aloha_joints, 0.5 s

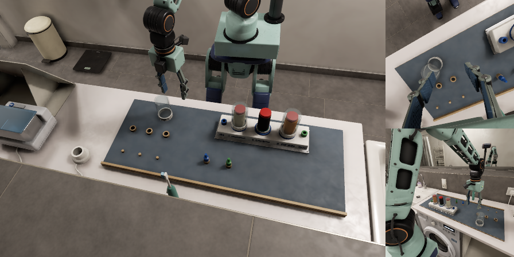R joints 43 17 20 108 -6 56 -5, 429 -195 176, 1 0 -100, 27 96 0, 71. Torso joints 419. Base. Camera 1085 81 914, -55 -19 -81, -20 97 -9
[0.749, 0.292, 0.343, 1.879, -0.110, 0.982, -0.088, 0.52, 0.419, 0.000, 0.000, 0.000]

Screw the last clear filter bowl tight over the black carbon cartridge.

[0.860, 0.378, 0.340, 1.825, -0.154, 0.953, -0.482, 0.52, 0.419, 0.000, 0.000, 0.000]
